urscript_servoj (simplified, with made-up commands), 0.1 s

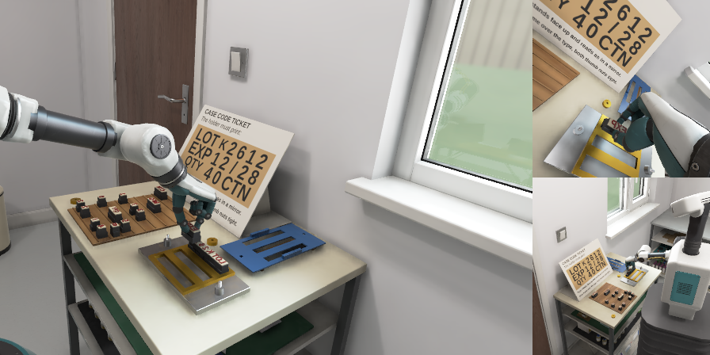R joints -15 54 84 46 -35 15, 372 -579 81, 0 0 -100, 97 -25 0, 5, tips 15 33 124, 16 60 125, 7 46 63, -10 42 56, -22 42 51. Torso joints 461. Base. Camera -153 -1079 458, 80 50 -33, 55 -83 11
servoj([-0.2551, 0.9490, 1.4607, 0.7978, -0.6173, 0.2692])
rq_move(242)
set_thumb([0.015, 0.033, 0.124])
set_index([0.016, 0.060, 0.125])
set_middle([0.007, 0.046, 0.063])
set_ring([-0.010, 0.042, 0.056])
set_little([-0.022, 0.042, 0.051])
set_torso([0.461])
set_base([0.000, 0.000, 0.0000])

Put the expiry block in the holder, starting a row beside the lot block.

servoj([-0.3285, 1.0575, 1.3682, 1.0408, -0.5021, 0.1226])
rq_move(255)
set_thumb([0.016, 0.046, 0.120])
set_index([0.018, 0.046, 0.121])
set_middle([0.007, 0.045, 0.063])
set_ring([-0.011, 0.042, 0.057])
set_little([-0.021, 0.042, 0.051])
